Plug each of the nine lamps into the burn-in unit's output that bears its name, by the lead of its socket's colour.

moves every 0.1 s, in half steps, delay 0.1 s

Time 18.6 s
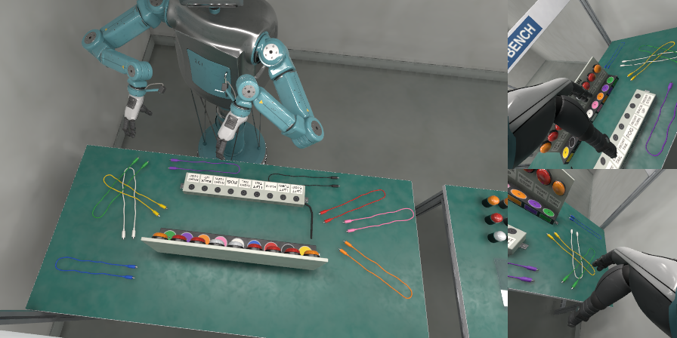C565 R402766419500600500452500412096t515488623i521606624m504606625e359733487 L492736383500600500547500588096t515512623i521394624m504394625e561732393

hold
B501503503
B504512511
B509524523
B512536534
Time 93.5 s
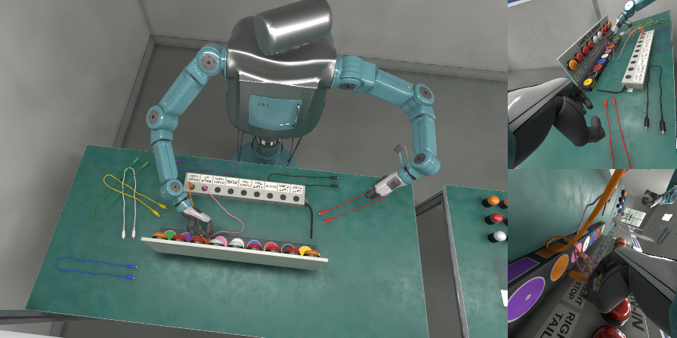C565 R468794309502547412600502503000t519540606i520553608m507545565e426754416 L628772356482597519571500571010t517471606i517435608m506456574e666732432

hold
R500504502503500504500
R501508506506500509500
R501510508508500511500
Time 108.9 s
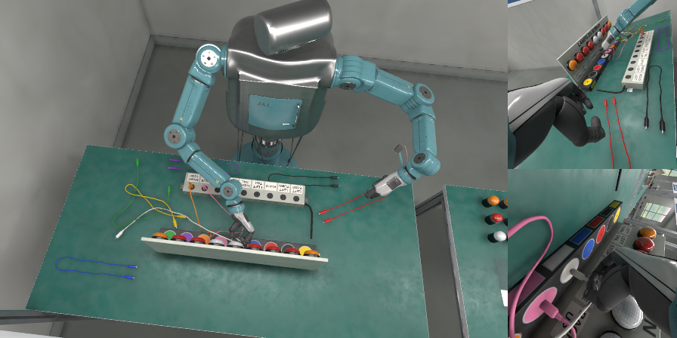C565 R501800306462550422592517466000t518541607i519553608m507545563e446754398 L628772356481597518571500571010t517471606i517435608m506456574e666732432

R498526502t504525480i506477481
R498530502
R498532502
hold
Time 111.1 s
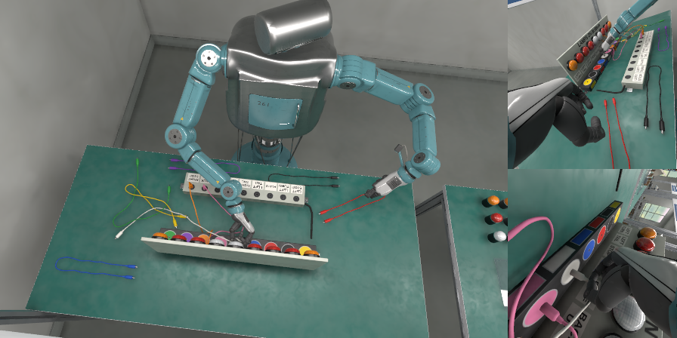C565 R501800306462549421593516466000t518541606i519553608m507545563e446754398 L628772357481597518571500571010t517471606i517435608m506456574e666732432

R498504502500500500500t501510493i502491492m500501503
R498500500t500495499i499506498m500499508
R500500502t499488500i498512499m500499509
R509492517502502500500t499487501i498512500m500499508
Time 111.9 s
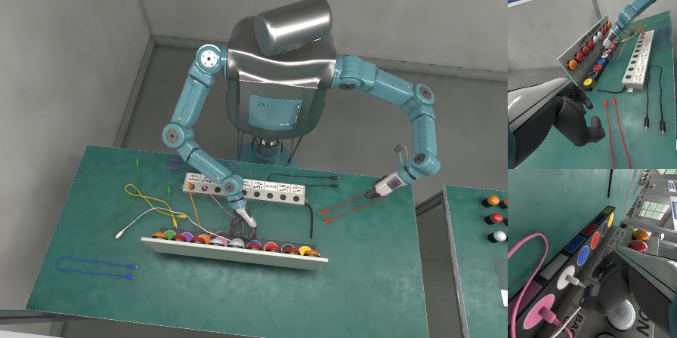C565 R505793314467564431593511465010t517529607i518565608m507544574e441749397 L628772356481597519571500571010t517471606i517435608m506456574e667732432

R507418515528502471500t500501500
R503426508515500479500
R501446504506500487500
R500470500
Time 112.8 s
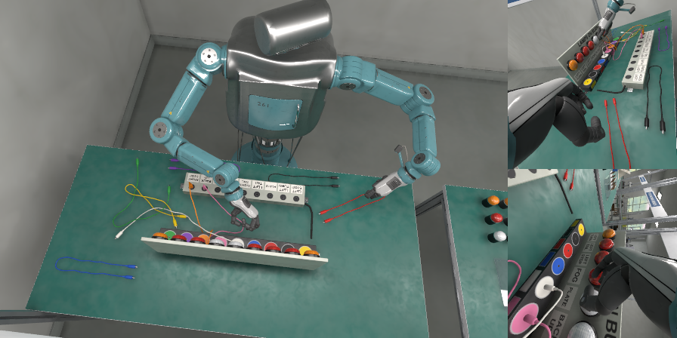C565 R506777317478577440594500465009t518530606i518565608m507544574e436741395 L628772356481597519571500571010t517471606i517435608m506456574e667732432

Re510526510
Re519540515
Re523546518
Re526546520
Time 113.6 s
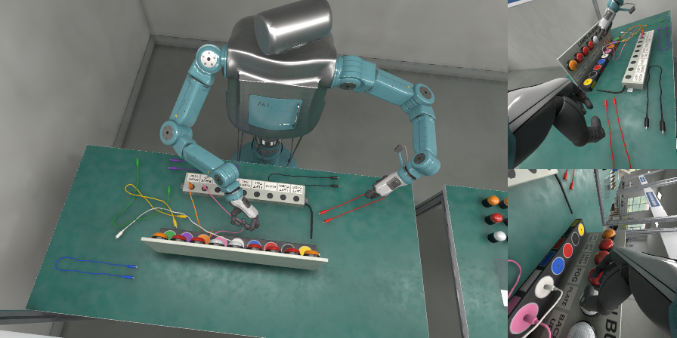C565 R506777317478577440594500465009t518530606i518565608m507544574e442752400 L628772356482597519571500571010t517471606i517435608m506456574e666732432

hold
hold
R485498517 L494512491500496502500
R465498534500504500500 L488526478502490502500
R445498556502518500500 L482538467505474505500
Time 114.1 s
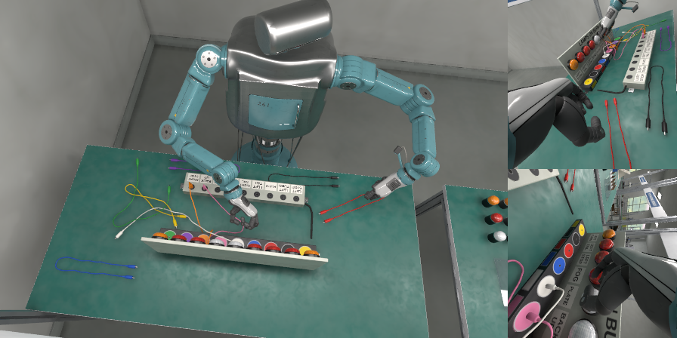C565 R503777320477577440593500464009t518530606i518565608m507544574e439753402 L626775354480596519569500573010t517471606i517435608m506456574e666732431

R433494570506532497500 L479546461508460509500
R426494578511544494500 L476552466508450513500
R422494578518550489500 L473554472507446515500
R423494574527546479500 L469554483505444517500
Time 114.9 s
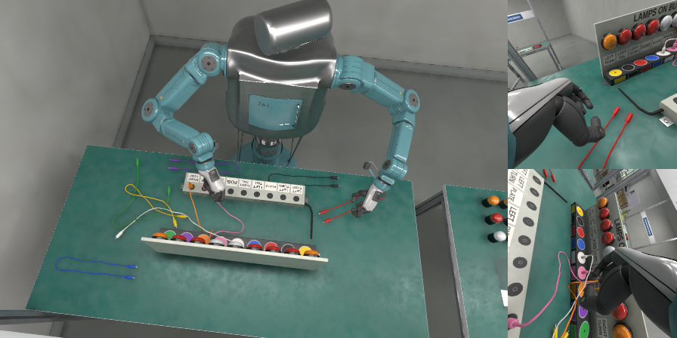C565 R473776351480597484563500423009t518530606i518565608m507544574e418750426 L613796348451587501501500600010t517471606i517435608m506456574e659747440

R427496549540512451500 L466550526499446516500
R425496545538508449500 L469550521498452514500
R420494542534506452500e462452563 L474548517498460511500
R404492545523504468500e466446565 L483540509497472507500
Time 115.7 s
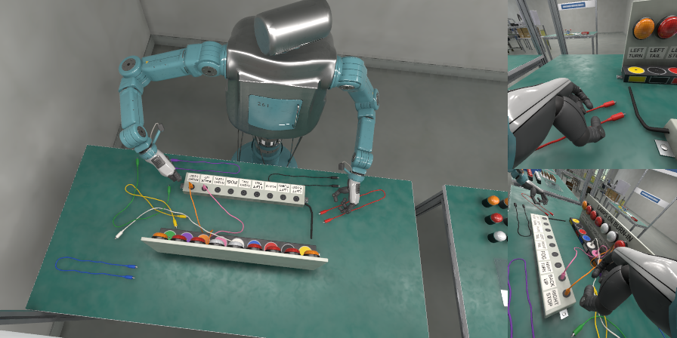C565 R437773371521597514557500418009t518530606i518565608m507544574e403727453 L605810352445580476460500592010t517471606i517435608m506456574e636768457

R449498521
R474498513500500500500
R491500506
hold
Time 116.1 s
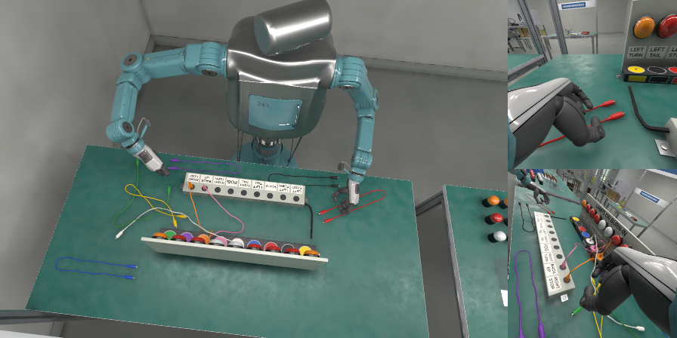C565 R430772374521597514558499418009t518530606i518565608m507544574e404729456 L604810352445580476460500592010t517471606i517435608m506456574e636768457

hold
hold
L489516494
L478534490
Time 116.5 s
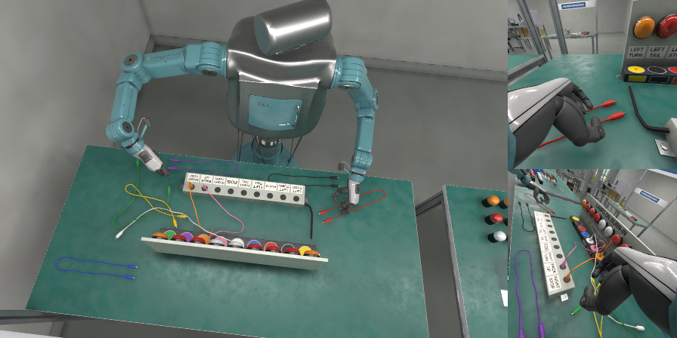C565 R430772374521597515558500418009t518530606i518565608m507544574e403729456 L604811351445580476460500592010t517471606i517435608m506456574e635768457

L472538489
L474534490
L480526491
L487522494
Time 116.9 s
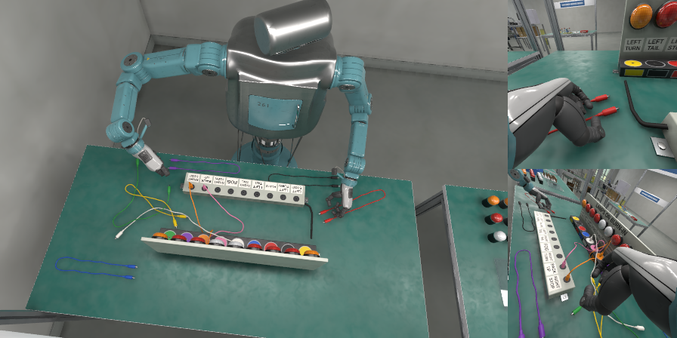C565 R430772374521597515558500418009t518530606i518565608m507544574e403729456 L599818349445580476460500592010t517471606i517435608m506456574e630772454

L493518497
L498514498
L498512500
hold
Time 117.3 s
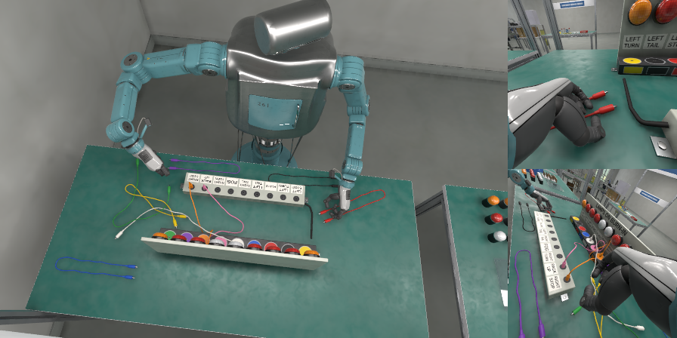C565 R430772374521597515558500418009t518530606i518565608m507544574e404729456 L598820348445579475460501592010t518471606i518436607m506456574e629773454

L498510502
Li500500501
hold
Lt499496501i500504501
hold
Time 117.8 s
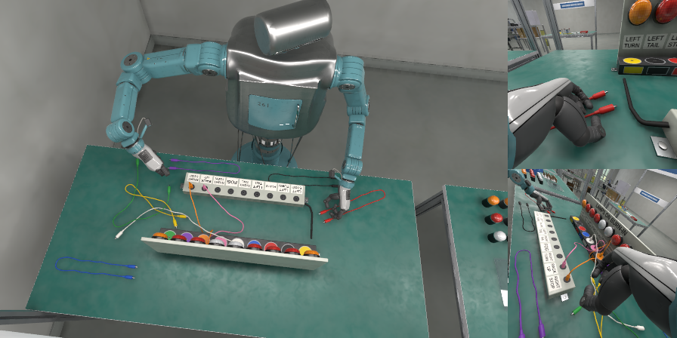C565 R430772374521597515558500418009t518530606i518565608m507544574e404729456 L598820348445580475460501592009t518470606i518436607m506456574e629773454

Lt499495500i500505500
Li500505500
Li500505500
Lt499498500i500504500
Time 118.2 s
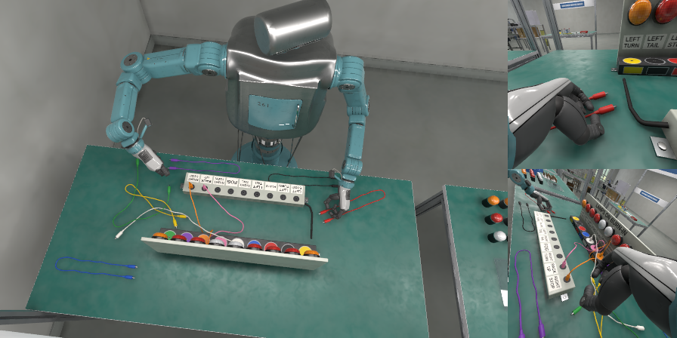C565 R430772374521597515558500418009t518530606i518565608m507544574e403729456 L598820348445580475460501592002t518466606i518441607m506456574e629773454

Lt499498500i500504500
Lt499497501i500504501
Li500504501
Lt499497500i500504500
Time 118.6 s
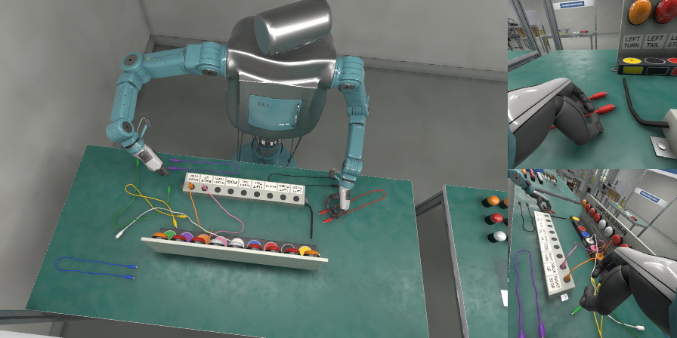C565 R430772374521597515558500418009t518530606i518565608m507544574e404729456 L598820348445580475460501592000t519464606i519445608m506456574e629773454

Lt499500500i500502500
Lt500492495i502508495m500500499
Lt502482489i504517489m500500497
Lt502476482i505522482
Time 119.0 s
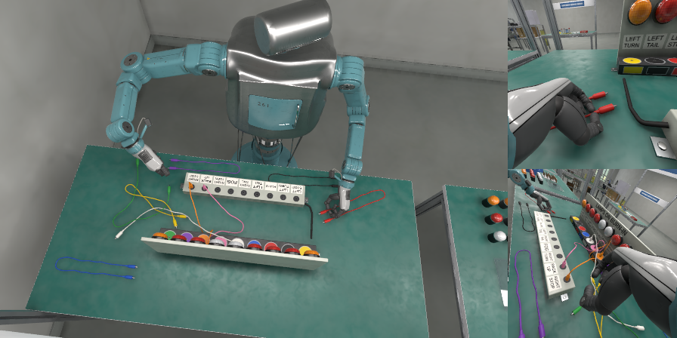C565 R430772374521597515558500418009t518530606i518565608m507544574e403729456 L598821348445580475460501592000t519463605i520448607m506456573e629773454

Lt502477484m500500497
Li504518486m500500497
Lt503479486m500500497
Li504518486m500500497
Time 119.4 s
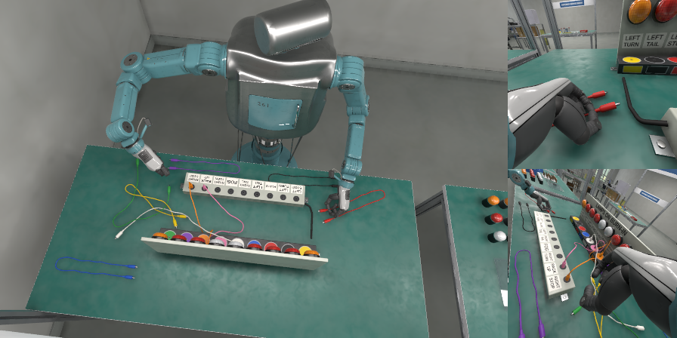C565 R430772374521597515558500418009t518530606i518565608m507544574e403729456 L597821349445580475460500592000t518460604i520451605m506456569e628773454

Lt503478485i504519486m500500497
Lm500500497
L502500500502504498500i504520485m500500497
L500486500501510496500t503477484m500500497
L500474500503524493500i505520484
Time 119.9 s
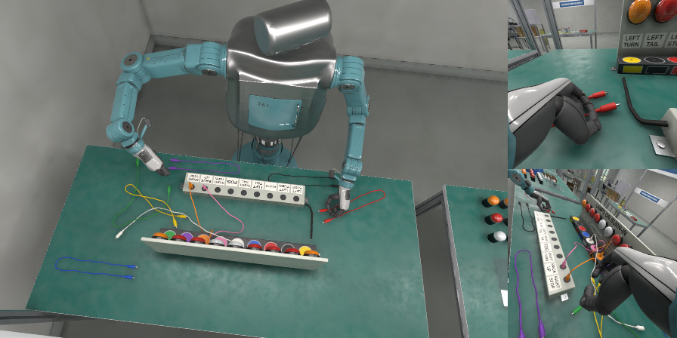C565 R430772374521597515558500418009t518530606i518565608m507544574e403729456 L598820349445580477462500592000t518460605i520451606m506456565e630772453

L498470498504540487500t503479486i504518486m500499498
L497472496503554481500t503480487i504517487
L496476499503562479500t504478485i505519485
L498476500500564478500t504476482i505521482
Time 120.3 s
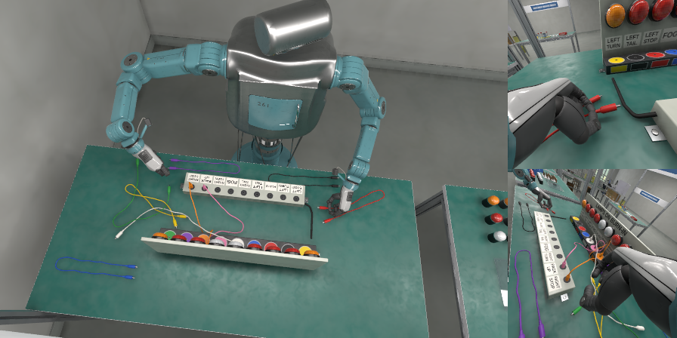C565 R430772374521597515558500418009t518530606i518565608m507544574e404729456 L597815349450586495491501600000t517459606i520451607m506455563e648761440

R500500500 L498476500498562478500e547442431
L496476499496562478500t505477483i505520483e526458439
L494476499492562477500t504480486i504519485
L492476501490562477500t504482488i504517487
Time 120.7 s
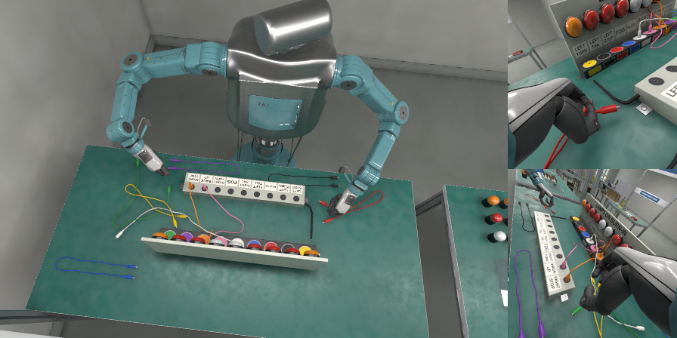C565 R430772374521597515558500418009t518530606i518565608m507544574e403729456 L597810350467593512536500593000t517459606i520451607m506455563e655751427

L490476502486562478500t503485491i503514490m500499499
L490476502484562478500t502488493i502511492
L488478502481562481500t503488493
L486478502479562483500m500501500
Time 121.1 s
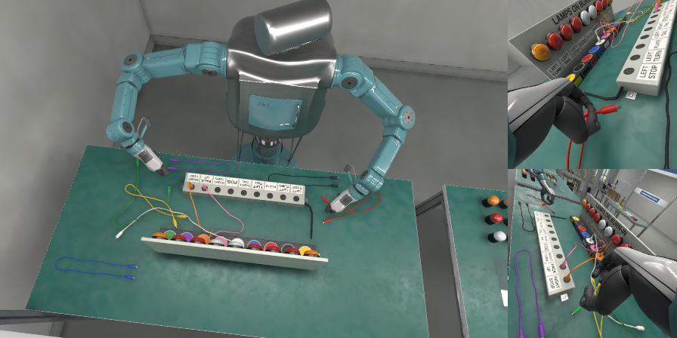C565 R430772374521597515558500418009t518530606i518565608m507544574e403729456 L596805350489599512573500569000t517459606i520451607m506454562e656748420

L484480503475560484500
L485480505473560486500i502511492
L483480505470558489500
L481480505468558493500
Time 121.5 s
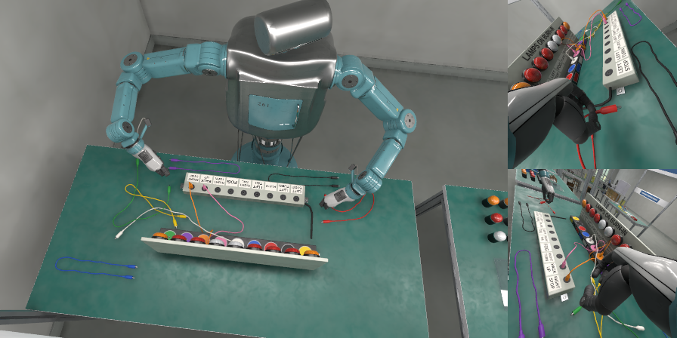C565 R430772374521597515558500418009t518530606i518565608m507544574e403729456 L593801350501600496595500531000t517459606i520451607m506455562e655747416

L477482506467556496500
L475482508463556498500
L473484509460554503500
L473484509459552507500t503487492i503512491m500500501
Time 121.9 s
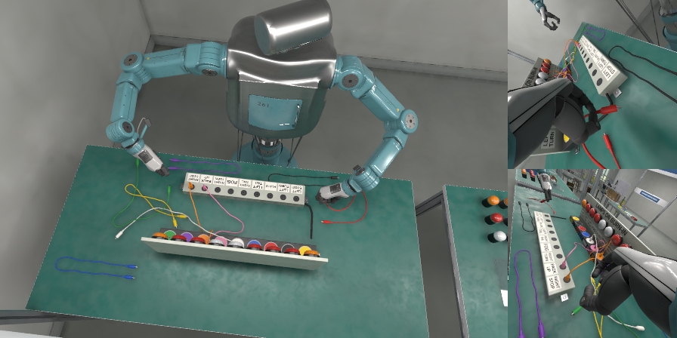C565 R430772374521597515558500418009t518530606i518565608m507544574e404729456 L588797351497595470600500491000t517459606i520451607m506455562e656746416

L471484509457550511500t502488493i502511492
L467482512456546516500t503488493
L462482513453542520500
L456482514449536525500
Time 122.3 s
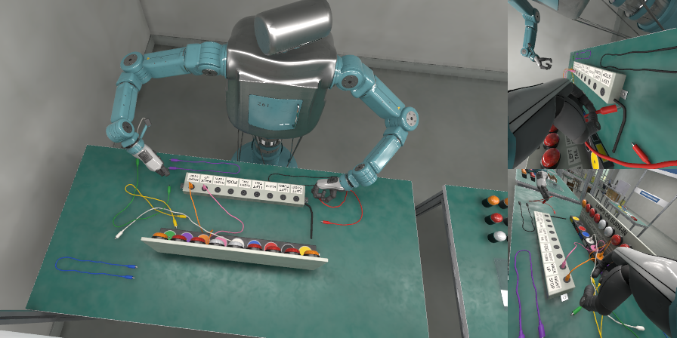C565 R430772374521597515558500418009t518530606i518565608m507544574e404729456 L581793352475581447591500458000t517459606i520451607m506455563e657746421

L448482515448528529500
L440488516454518528500
L430496518469508521500
L438508515482502511500
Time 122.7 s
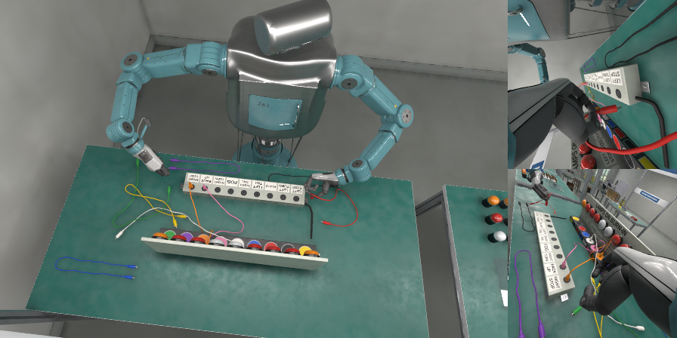C565 R430772374521597515558500418009t518530606i518565608m507544574e404729456 L568789354451553431582500442000t517460606i520451607m506455563e653754428

L459522509
L483526505
L492518503
L498510500
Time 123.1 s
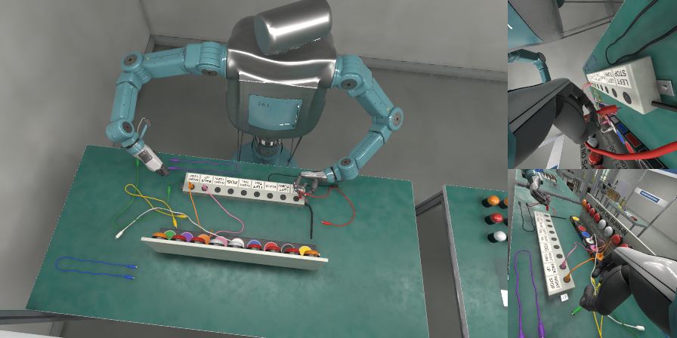C565 R430772374521597515558500418009t518530606i518565608m507544574e404729456 L561793356450547428582499442000t517460606i520451607m506455563e649759429

hold
L500500500
hold
L500500500
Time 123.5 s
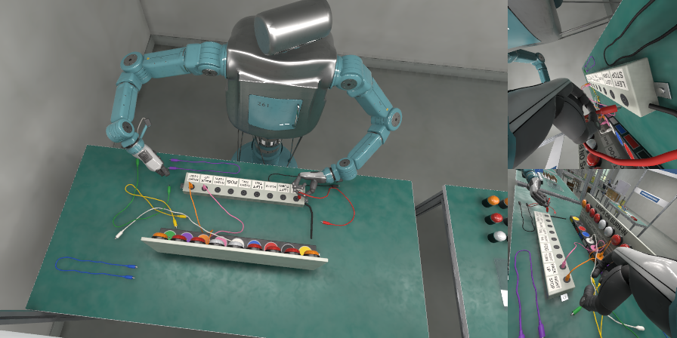C565 R430772374521597515558500418009t518530606i518565608m507544574e404729456 L560793356450548428582499442000t517460606i520451607m506455563e649759429

hold
hold
hold
L500502500504500510500
L500504498509500517500
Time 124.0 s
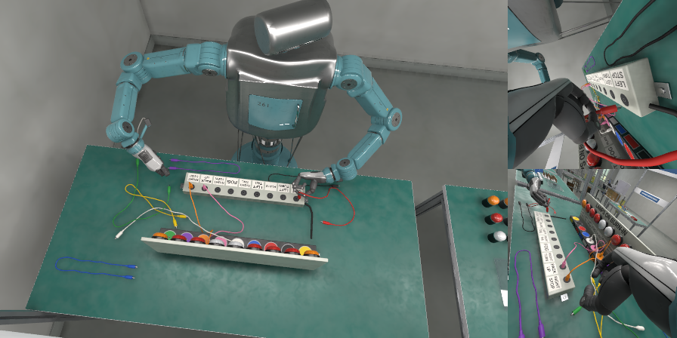C565 R430772374521597515558500418009t518530606i518565608m507544574e404729456 L560793356449548428582500442000t517460606i520451607m506455563e649759429

L502504498512500520500
L502504498512500520500
L502506500510500521500
L500506500509500519500
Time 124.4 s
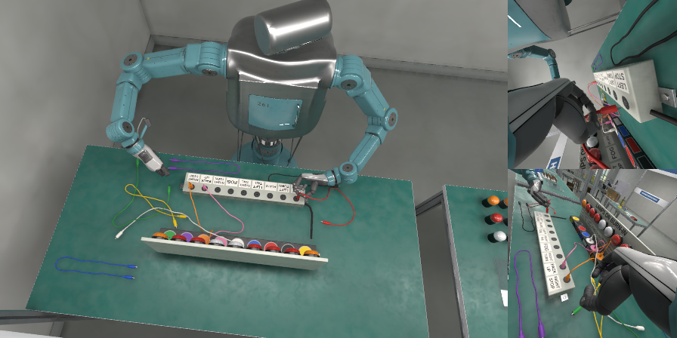C565 R430772374521597515558500418009t518530606i518565608m507544574e404729456 L560794356442545432580516443000t517460606i520451607m506455563e645763432

L500504498506500513500
hold
L500500500
hold
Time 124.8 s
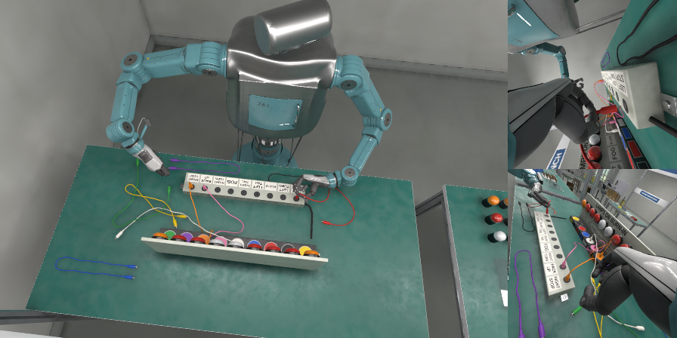C565 R430772374521597515558500418009t518530606i518565608m507544574e404729456 L560795356439543433579525443000t517460606i520451607m506455563e643765432

hold
hold
L500502502
L498504502
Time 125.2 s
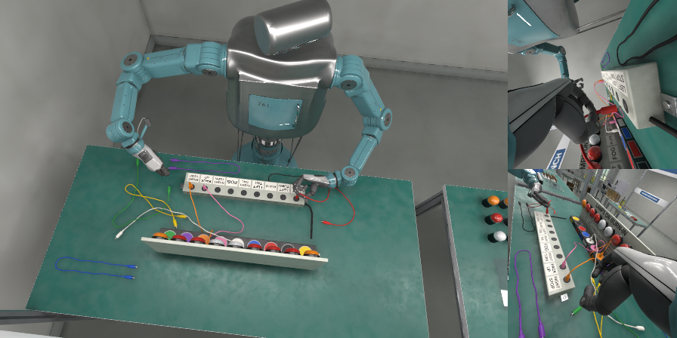C565 R430772374521597515558500418009t518530606i518565608m507544574e404729456 L560795356439543433579524444000t517460606i520451607m506455563e643765432

L498508500
L500510500
L500510500
L500510500
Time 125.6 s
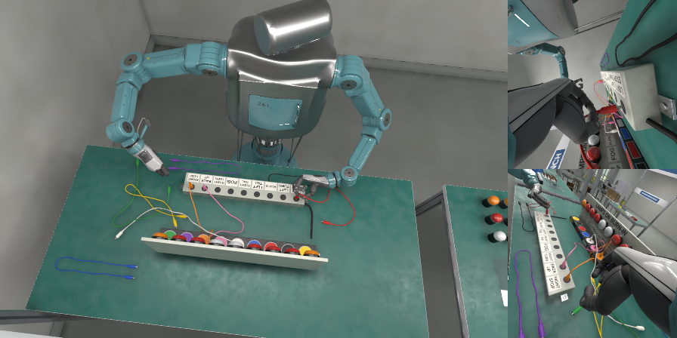C565 R430772374521597515558500418009t518530606i518565608m507544574e404729456 L560796356439543433579524443000t517460606i520451607m506455563e642766433

L500512500
L500514500500500500500t503489494i502510493
L500518502t502492496i501508495m500500501
L500520502t502495497i501505497m500501503
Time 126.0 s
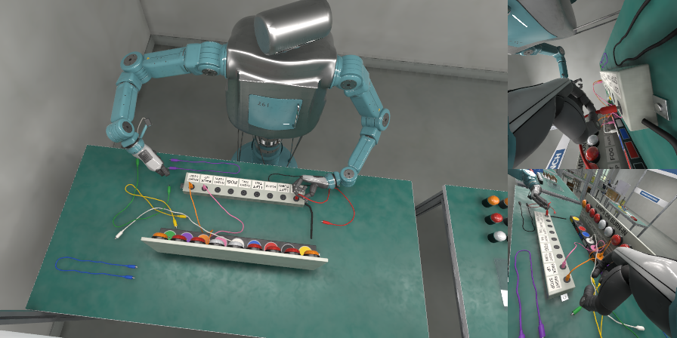C565 R430772374521597515558500418009t518530606i518565608m507544574e404729456 L560798356439542433579524443000t516459606i520450607m506455563e641766433

L500524502t502496498i501504498m500501504
L502528502m500501505
L502530500i500507497m500500504
L502526500t503495498
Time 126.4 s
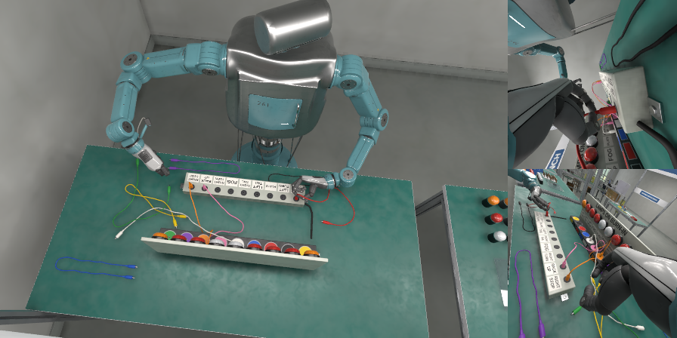C565 R430772374521597515558500418009t518530606i518565608m507544574e404729456 L560799356439542433579525443000t515460606i520448608m506456568e640767433

Lt504494498i501508496
Lt505493497
Li500509494
hold
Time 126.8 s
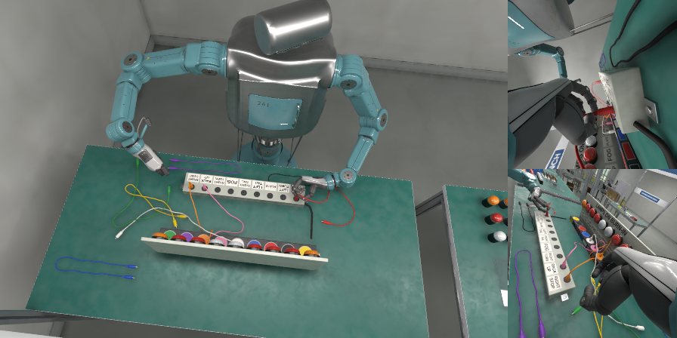C565 R430772374521597515558500418009t518530606i518565608m507544574e404729456 L560800356439542433579525443000t512459605i526447610m506456569e640767433

L502518500t507493498i496511493
Lt508493498i500512492
hold
L500512500500500500500t508492498i503513492m500500499
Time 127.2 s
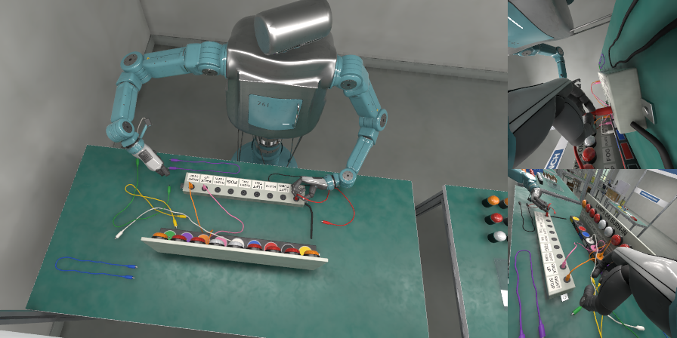C565 R430772374521597515558500418009t518530606i518565608m507544574e404729456 L560801356439542433579525444000t510458604i519446609m506456569e640768433

L500506500t507497499i501507494m500500501
L498498500t507505502i500497497m500500502
L498496500t504511502i499490498m500499503
L503498504t505511503i499489499m500500502
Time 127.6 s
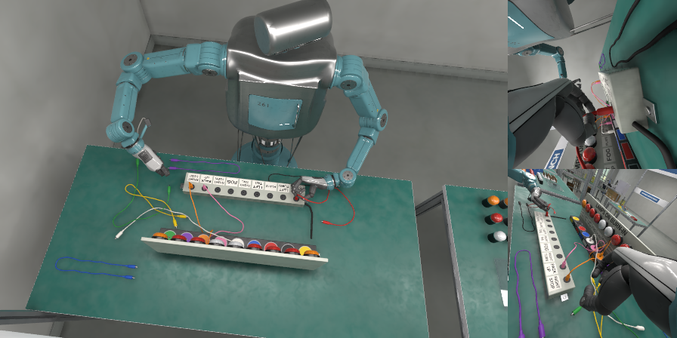C565 R430772374521597515558500418009t518530606i518565608m507544574e404729456 L560800356439543433579525444000t514463605i519443607m506456571e640767433

L513492516t505510503i499491501m500500502
L527476528t503504501i499497501e535474525
L537444528501498496500m500501502
L543418517504494489500t500499499
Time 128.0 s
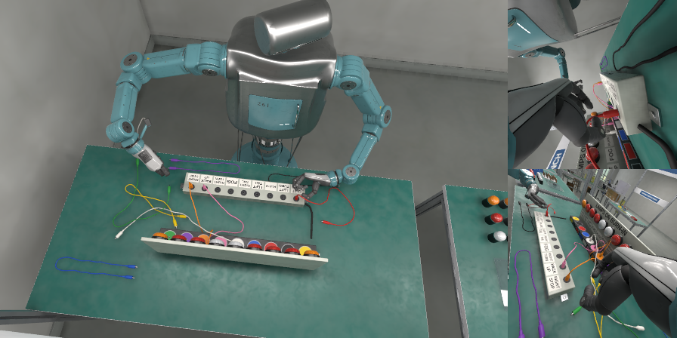C565 R430772374521597515558500418009t518530606i518565608m507544574e403729456 L566792361441545433580523445010t518471607i517435608m506457573e647762437

L558430482511484482500m500500501
L571462449522476476500
L572486437532468472500
L567496440538462473500
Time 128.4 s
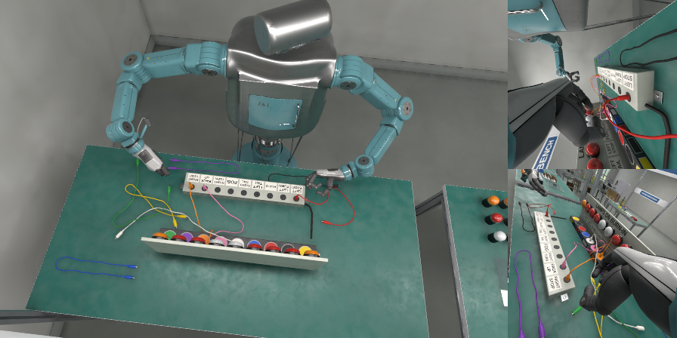C565 R430772374521597515558500418009t518530606i518565608m507544574e404729456 L579786353459562433590517461010t518471606i517435608m506456574e660746431

L556498450541458477500
L551500457543458480500
L546500462546456486500
L543504464547454490500
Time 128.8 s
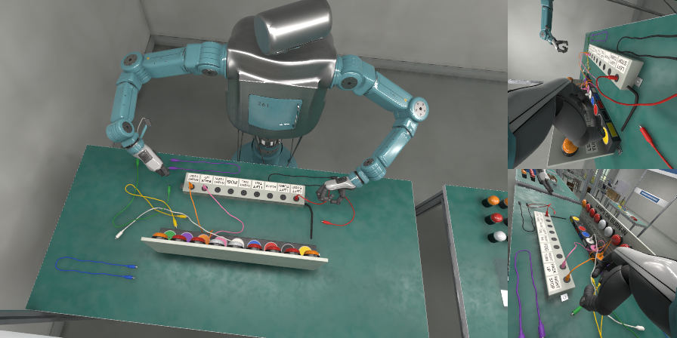C565 R430772374521597515558500418009t518530606i518565608m507544574e403729456 L591786344488584448599510493010t518471606i517435608m506456574e663737421

L539506465546454494500
L535508468547454500500
L533512470545454504500
L532518474544452507500
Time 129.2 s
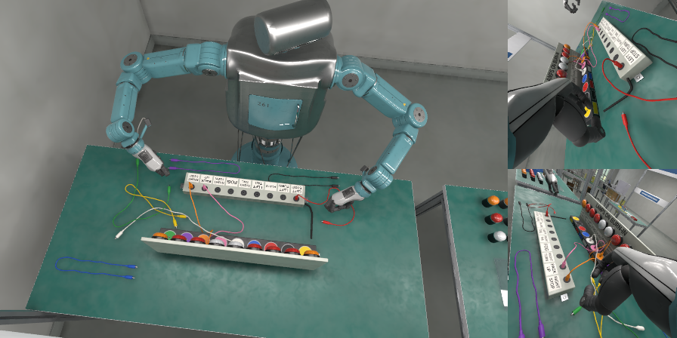C565 R430772374521597515558500418009t518530606i518565608m507544574e403729456 L600789338502597477596505529010t518471606i517435608m506456574e659739414

L529522477540452511500
L527524477539452516500
L525528480538452520500
L523532482534452523500
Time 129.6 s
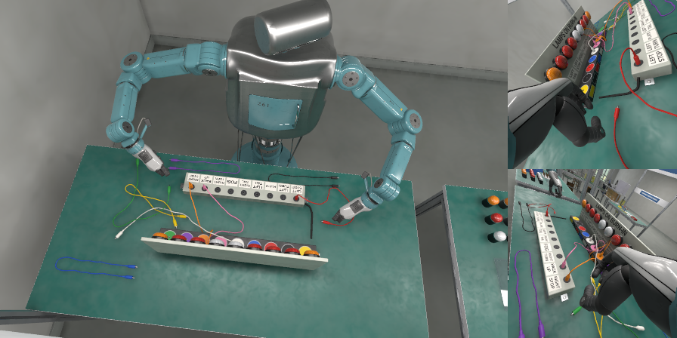C565 R430772374521597515558500418009t518530606i518565608m507544574e403729456 L605794335494600506580501560010t518471606i517435608m506456574e656742410

L520536484531452527500
L516538487527452530500
L514540489526450532500
L510540490522452533500
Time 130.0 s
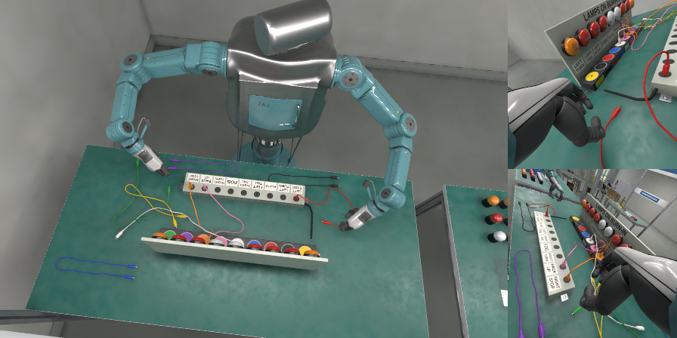C565 R430772374521597515558500418009t518530606i518565608m507544574e404729456 L608801332468593520554500584010t518471606i517435608m506456574e653747411

L507540495516456532500
L504536497511462529500
L500530500507474519500
L498522500504484511500
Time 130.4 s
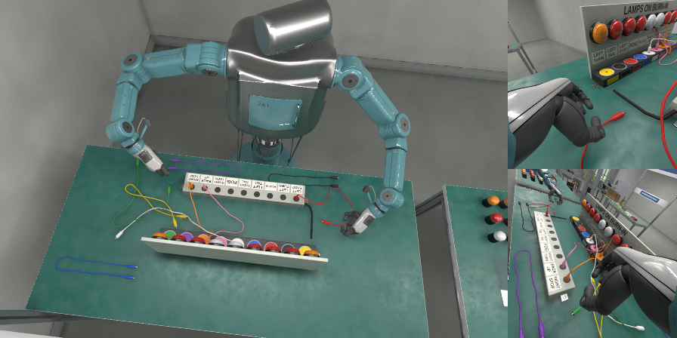C565 R430772374521597515558500418009t518530606i518565608m507544574e404729456 L608808332445582517529500596010t518471606i517435608m506456574e650752415

L498514500501492506500
L498508500501496504500
hold
hold
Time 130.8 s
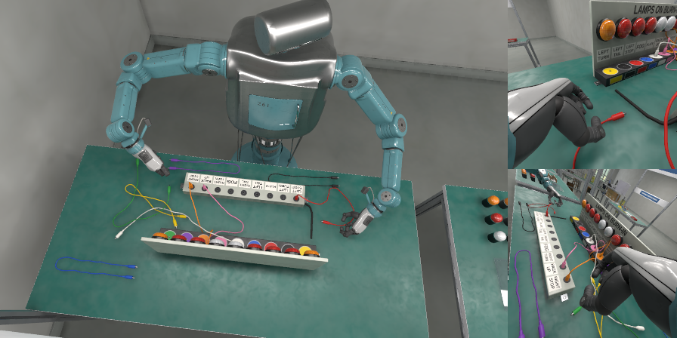C565 R430772374521597515558500418009t518530606i518565608m507544574e404729456 L607810331442580515525500597010t518471606i517435608m506456574e650754416

L500500500
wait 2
L489518504
L475534508
L471540509e488514502
L475532508
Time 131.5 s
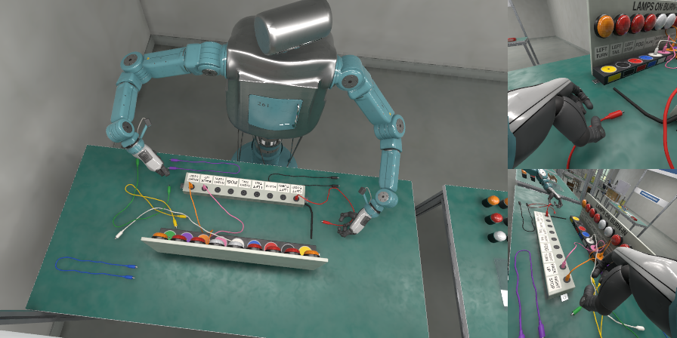C565 R430772374521597515558500418009t518530606i518565608m507544574e403729456 L604815332442580515525500597010t518471606i517435608m506456574e647756416

L481526505
L487522504
L492518501
L496514501
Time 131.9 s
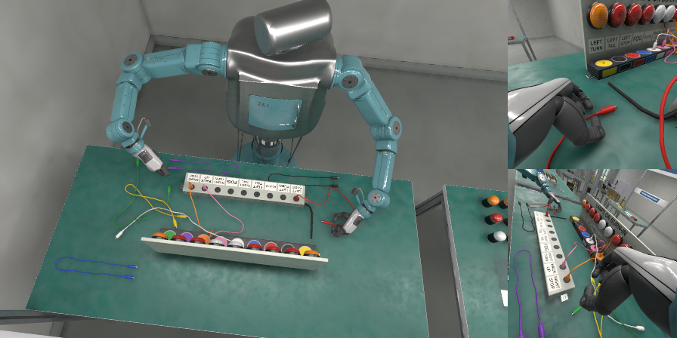C565 R430772374521597515558500418009t518530606i518565608m507544574e403729456 L600820334442580515525500597010t518471606i517435608m506456574e645758415

L498510502
L498510502
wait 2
Lt499497501i500502501
Lt499495501i500504501
Lt499495500
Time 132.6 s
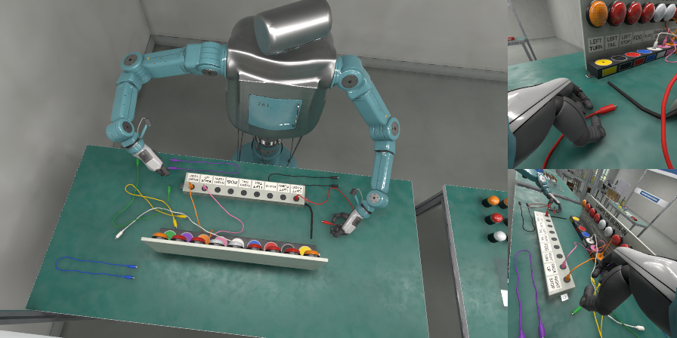C565 R430772374521597515558500418009t518530606i518565608m507544574e403729456 L600820333442580515525501597008t518470606i518437607m507456574e645759415

Li500505501
Lt499497500i501505501
hold
Lt499498500i500505500
